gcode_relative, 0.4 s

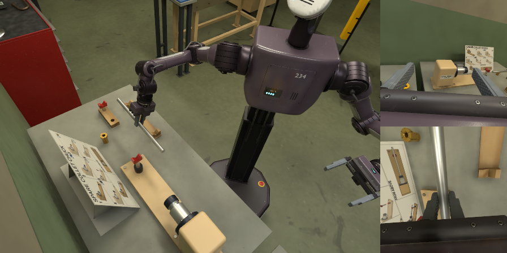R 179 -585 999, 25 -20 -95, -75 58 -32, 19. L 438 197 1238, 53 -84 -12, -83 -54 10, 110. Base. Camera 905 -209 1928, -63 -11 -77, -23 97 5

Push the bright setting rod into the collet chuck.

T1 G91 G1 X87.7 Y33.5 Z10.7 A0.0 B0.0 C0.0 S0.0
T2 G91 G1 X0.4 Y0.0 Z-0.1
